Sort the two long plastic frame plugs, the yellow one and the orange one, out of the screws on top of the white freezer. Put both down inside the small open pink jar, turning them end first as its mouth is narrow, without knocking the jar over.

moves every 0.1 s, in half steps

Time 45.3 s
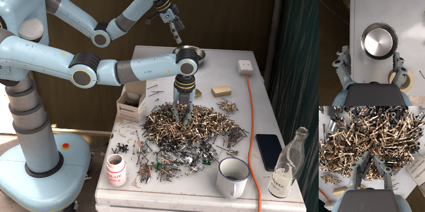C539 R522677452500600500400500506011e443632459 L526658572550587496492500400104e437661579

hold
hold
hold
hold
hold
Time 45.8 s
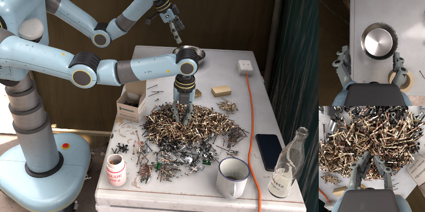C539 R522677452500600500400500506011e443632459 L526658572550587496492500400104e437661579

hold
hold
hold
hold
hold
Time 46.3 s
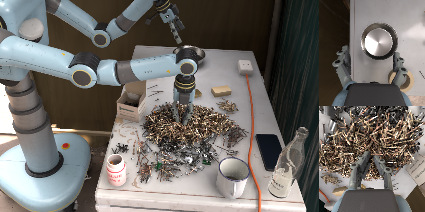C539 R522677452500600500400500506011e443632459 L526658572550587496492500400104e437661579

hold
hold
hold
hold
hold
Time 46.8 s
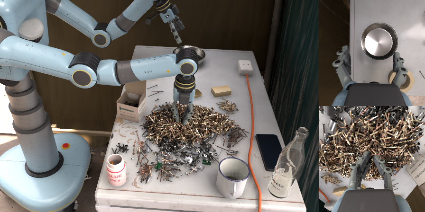C539 R522677452500600500400500506011e443632459 L526658572550587496492500400104e437661579

R498510500502500500540
R498514500502500500540
R498516500500500502540
R500516500500500502540
R500516500500500500538
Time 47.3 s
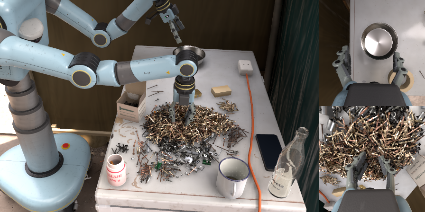C539 R522678452500600500400500506039e443633459 L526658572550587496492500400104e437661579

R500516500
R498516500500500502500
hold
hold
hold
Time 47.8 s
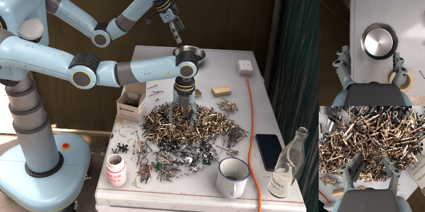C539 R522679453501600500400501506066e443633459 L526658572550587496492500400104e437661580

hold
hold
hold
hold
hold
